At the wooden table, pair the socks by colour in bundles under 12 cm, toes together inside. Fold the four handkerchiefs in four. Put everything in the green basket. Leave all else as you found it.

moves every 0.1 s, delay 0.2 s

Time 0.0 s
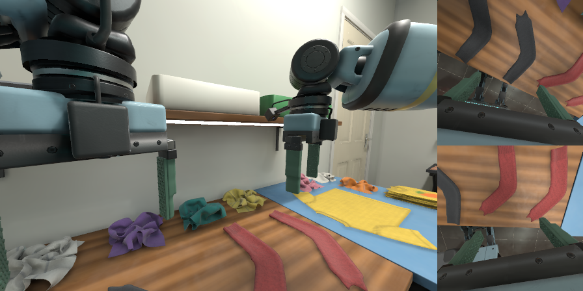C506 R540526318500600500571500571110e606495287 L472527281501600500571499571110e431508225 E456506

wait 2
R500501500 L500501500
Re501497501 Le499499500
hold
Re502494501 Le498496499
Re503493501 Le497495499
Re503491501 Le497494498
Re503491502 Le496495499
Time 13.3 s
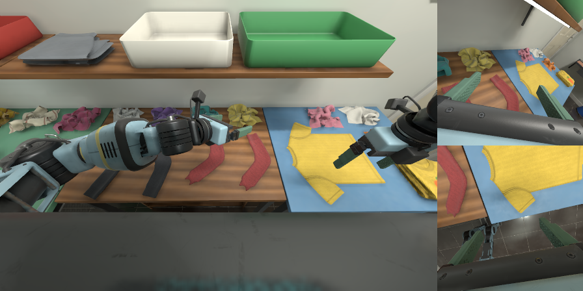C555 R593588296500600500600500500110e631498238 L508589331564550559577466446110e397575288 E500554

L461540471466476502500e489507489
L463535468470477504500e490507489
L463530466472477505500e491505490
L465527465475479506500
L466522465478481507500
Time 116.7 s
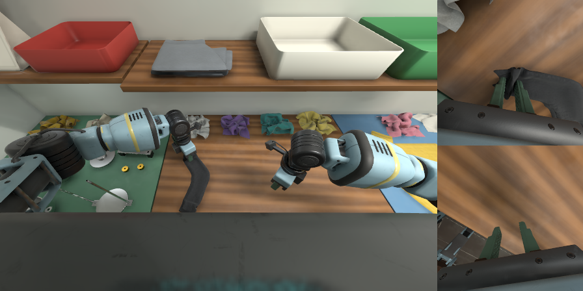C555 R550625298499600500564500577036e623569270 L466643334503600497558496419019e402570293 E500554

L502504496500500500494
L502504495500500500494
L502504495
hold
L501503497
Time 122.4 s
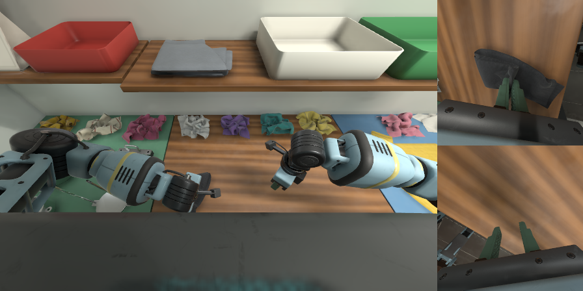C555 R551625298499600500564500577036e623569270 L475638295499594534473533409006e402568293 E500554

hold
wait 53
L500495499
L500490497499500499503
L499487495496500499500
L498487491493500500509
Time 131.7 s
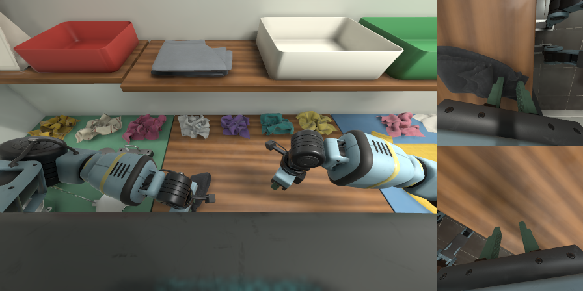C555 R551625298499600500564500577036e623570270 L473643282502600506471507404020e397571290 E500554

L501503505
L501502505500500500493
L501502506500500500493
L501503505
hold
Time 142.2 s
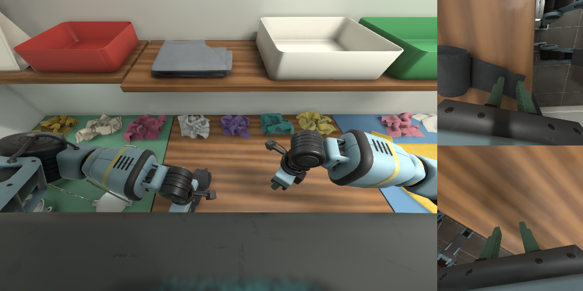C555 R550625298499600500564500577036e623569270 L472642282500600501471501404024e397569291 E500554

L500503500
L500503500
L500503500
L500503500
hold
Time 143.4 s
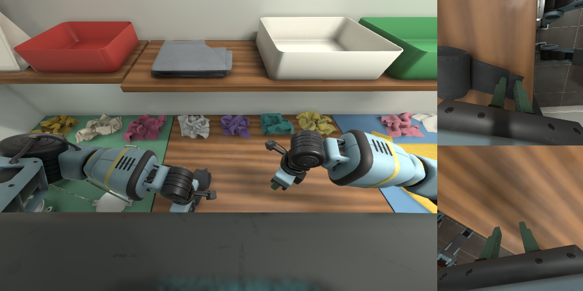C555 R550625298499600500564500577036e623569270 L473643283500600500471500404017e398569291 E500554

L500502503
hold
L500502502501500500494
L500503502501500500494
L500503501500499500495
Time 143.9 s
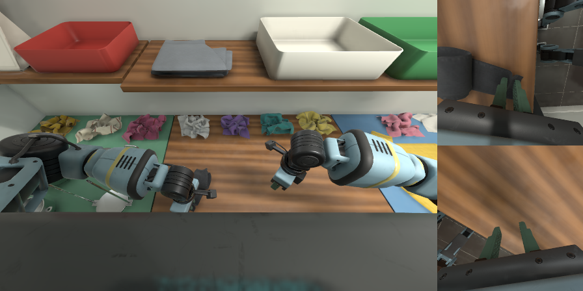C555 R550625298499600500564500577036e623569270 L473643284500600500471500404004e398569291 E500554

L500502501
hold
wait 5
L500499500
L500495501499500500500
L500490502497501500500
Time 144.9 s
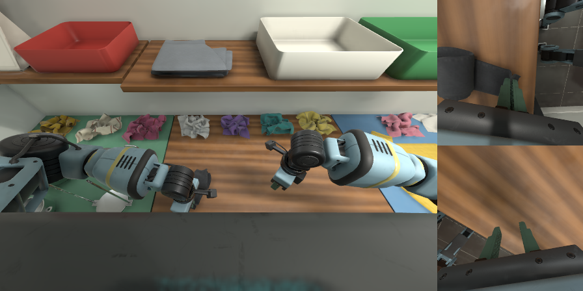C555 R550625298499600500564500577036e623569270 L473643284500600500471500404003e398569291 E500554

L501487503497501500500
L501486504497500500500
L502485505496500500500
L502485507496500500500
L503486507495499501500
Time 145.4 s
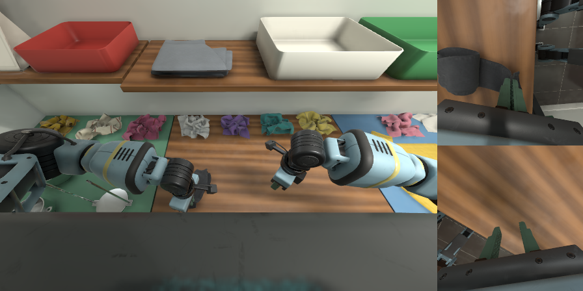C555 R550625298499600500564500577036e623569270 L473637285500600495471496405003e397565292 E500554

L503487509495499500500
L504488511496499500500
L504489512496499500500
L504491513496499500500
L504493514497499500500
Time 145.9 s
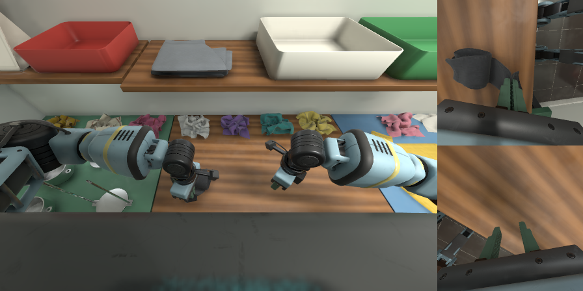C555 R551625298499600500564500577036e623569270 L475629290500599487472487405003e399561294 E500554

L503495514498499500500
L504496515498498500500
L504497516498498501500
L504498515497498501500
L504500515497498500500
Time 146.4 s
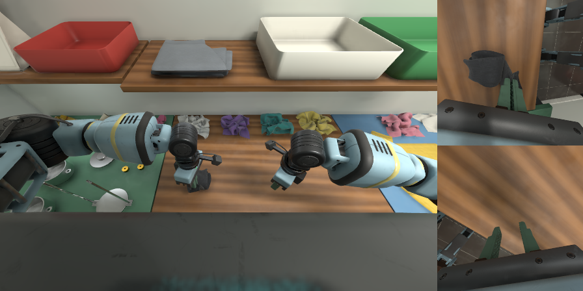C555 R551625298499600500564500577036e623569270 L477626298500598482475482405003e402560296 E500554

L504503515497498500500
L504506514496498500500
L503509513495498500500e511502504
L503510512495498501500
L503511510495498501500
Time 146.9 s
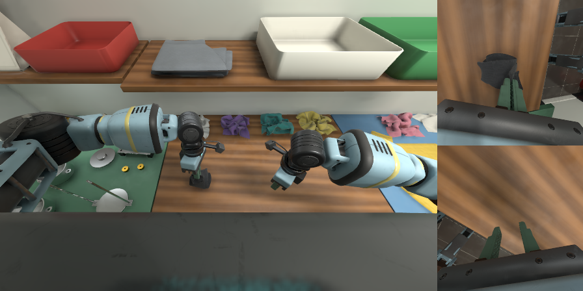C555 R550625298499600500564500577036e623569270 L479628306500597475478475406003e407561298 E500554

L502512509494498500500
L502512506493498500500
L501510505494499501500
L501508503495499501500
L500506502497499500500
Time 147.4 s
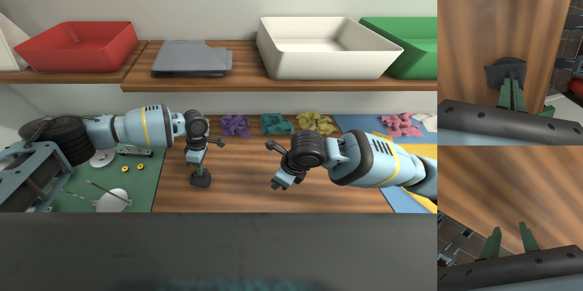C555 R551625298499600500564500577036e623569270 L481634311500593463482464409002e413565299 E500554

L501504501
hold
L500500500
hold
hold
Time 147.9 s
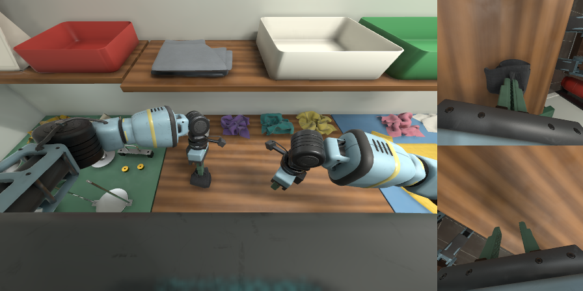C555 R550625298499600500564500577036e623569270 L481636311500592460482461410003e414566299 E500554

L500502502499500500500
L501503504
L502504505
L501504504500499501500
L500502502
hold
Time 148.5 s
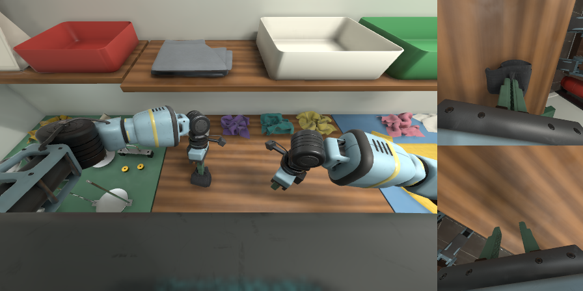C555 R551625298499600500564500577036e623569270 L481637313500591459483460410003e416567299 E500554

hold
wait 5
L500501500500500500513
hold
hold
hold
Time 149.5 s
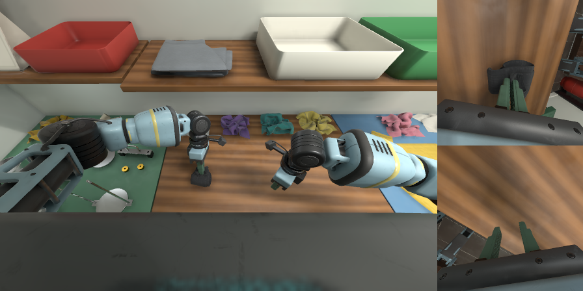C555 R550625298499600500564500577036e623569270 L481638314500591459483460410016e416567299 E500554

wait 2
L501496503503500500500
L501492506507500500503
L501489509510499500500
L501488510512498500500
L500489510513497501500
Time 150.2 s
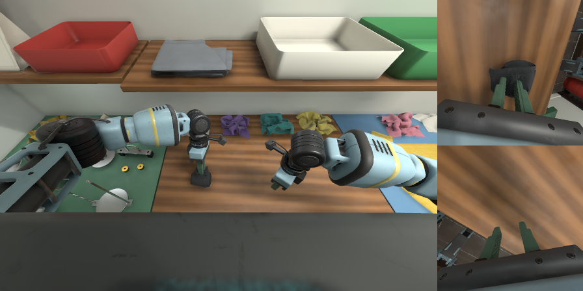C555 R550625298499600500564500577036e623569270 L482635315500594466484466407019e415564299 E500554

L499491509513496501503
L496493508513494501500
L493494506512492500500e487490498
L490494506512490500500
L488495505511489500500
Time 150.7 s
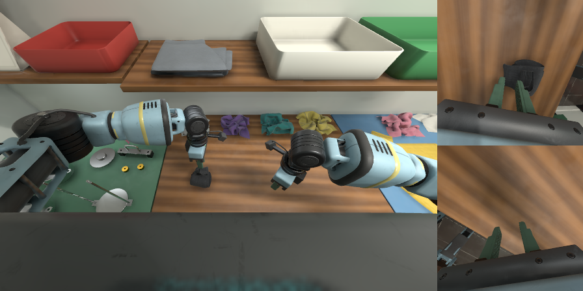C555 R550625298499600500564501577036e623569270 L481630320500599489492490401022e408559299 E500554

L487497504510487500500
L486497505510486500503
L485497505510487500500
L485498504509487499504
L486499504508487498500
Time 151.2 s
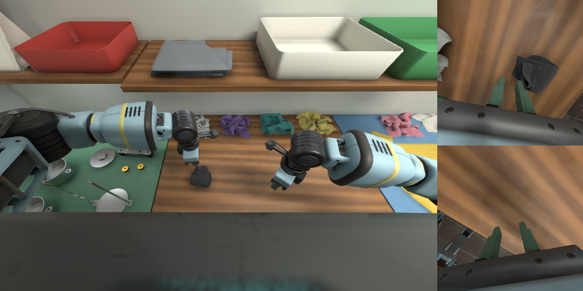C555 R550625298499600500564501577036e623569270 L474628323501599510516510402025e400557296 E500554

L486500504507488498500
L486500504507488498500
L485500504507487497500
L485499503507487497500e485500491
L484499504508487496503e485500490
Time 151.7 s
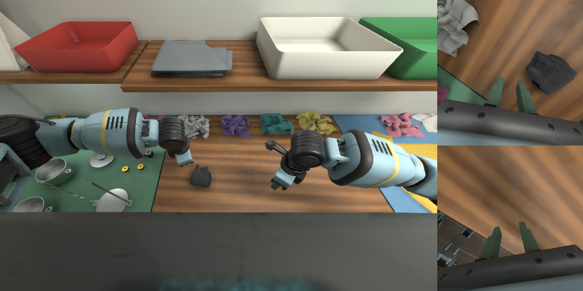C555 R550625298499600500564500577036e623569270 L466628325500597525539523411026e392558291 E500554

L483500504507487496500
L483500503506487496500
L485499503506489495500
L487500503505490496500
L490500502503492497500
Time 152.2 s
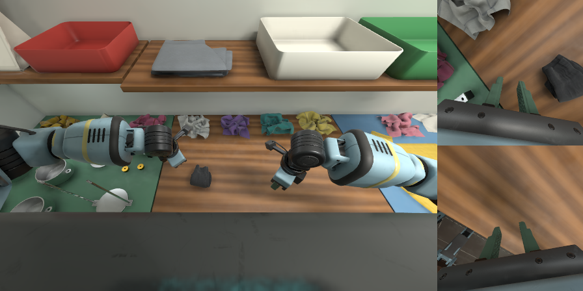C555 R551625298499600500564500577036e623569270 L457627327500593538562530427029e383560285 E500554

L493500501502495497500
L496500501
L498500500501499500500
L500500500
hold
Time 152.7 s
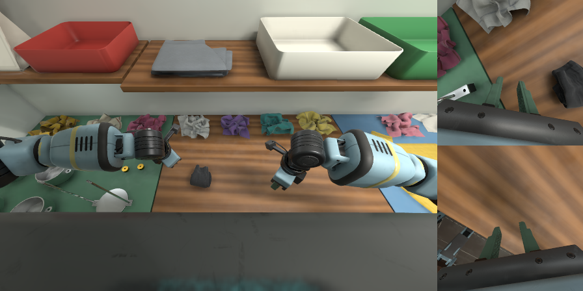C555 R551625298499600500564500577036e623569270 L453627328501591542571529436029e380560282 E500554

hold
hold
B500498500
B500492500
B500485501
B500478502
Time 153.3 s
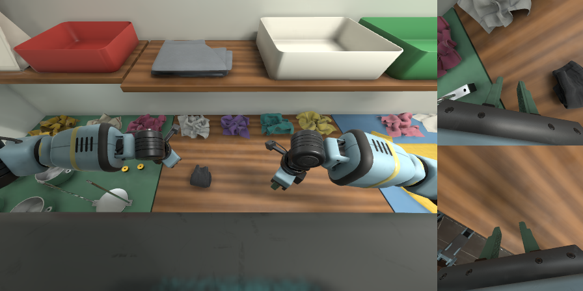C555 R551625298499600500564500577036e624569270 L453627328500591542571530436029e382561282 E500554

B500472502
B500469502
B500469502
B500472502
B500476502
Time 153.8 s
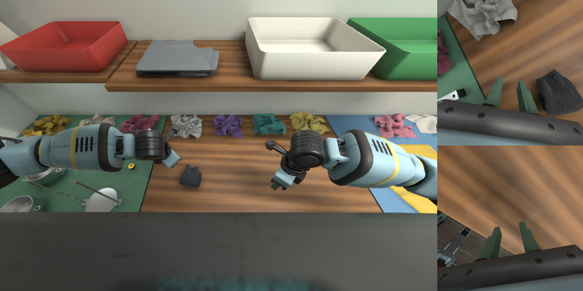C555 R550625298499600500564500577036e624569270 L453627328500591542571530436029e382561282 E500554

B500482501
B500489501
hold
hold
B500500500
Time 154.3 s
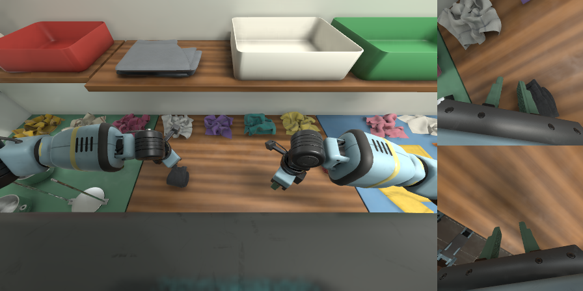C555 R550625298499600500564501577036e622569270 L453627328500591542571530436029e380560282 E500554

R500499500 L500499500
Re501503502 L501498500e499503501
R500499501e502508504 L501498501e497507503
Re502511505 Le497510504
R500497501e502512506 Le496511504
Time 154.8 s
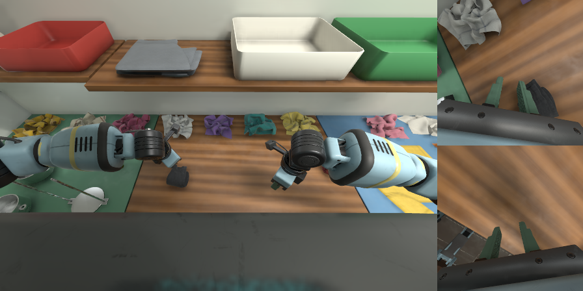C555 R550624297499600500564501577036e623569270 L453626327500591542571530436029e380561282 E500554

Re502514507 Le496513505
Re502516508 Le496515505
Re501515508 L500498500e497514505
R499500500e500514507 Le498513504
Re500513506 L500500500e498512504
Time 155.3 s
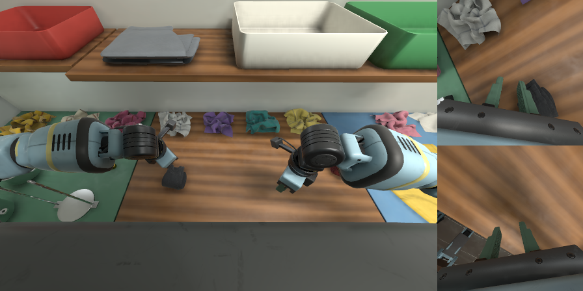C555 R551612291499600500564500577036e624565268 L453614321500591542571530436029e378556278 E500554

Re500512506 Le499510504
Re500509505 L500501500e499509503
R500501500e500506503 L500501500e500506502
Re500504502 Le500504501
hold
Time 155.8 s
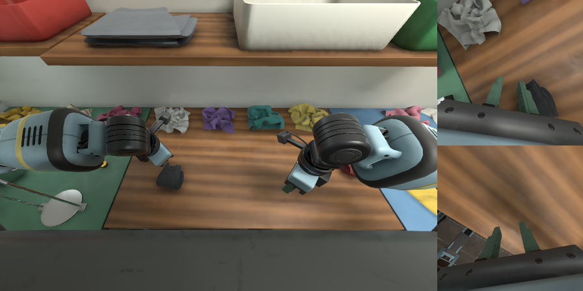C555 R550602288499600500564500577036e624561267 L453604318500591542571530436029e377552276 E500554

R500500500
hold
hold
hold
hold
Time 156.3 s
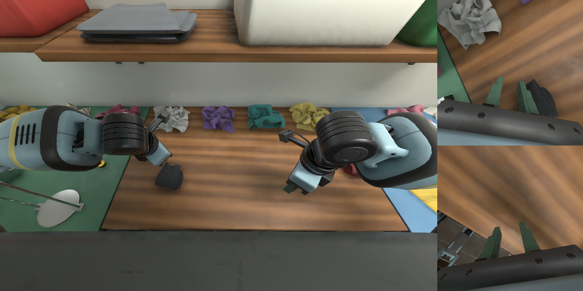C555 R551602287499600500564500577036e624560267 L453603318500591543571530436029e377552276 E500554

Le501511498
Le502520496
Le502523495
L499500501
L499500500
hold
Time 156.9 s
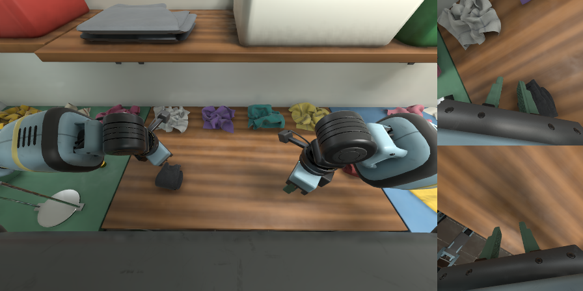C555 R550602287499600500564500577036e624561267 L453603318500590543571530436029e377554276 E500554

hold
hold
R496501506501499500500 L501501502499502500500
R492502512503497501497 L503502505499503501500
R489503519504496501500 L506503508498505501500
R487505524504496501500 L508504510497507501500
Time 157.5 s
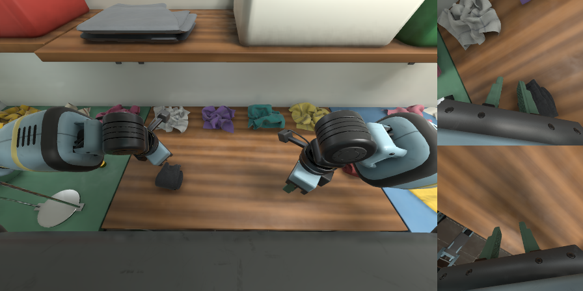C555 R549602289499600501563500578036e623561269 L453603318501591542570530435029e378554276 E500554

R484505527504495501500 L508504512497508502500
R482505529505494501497 L509504513497509502497
R482505529505494501500 L510505514496509501500
R483505529504495501500 L511505515496509501500
R484506529503495502500 L511505516496510501500
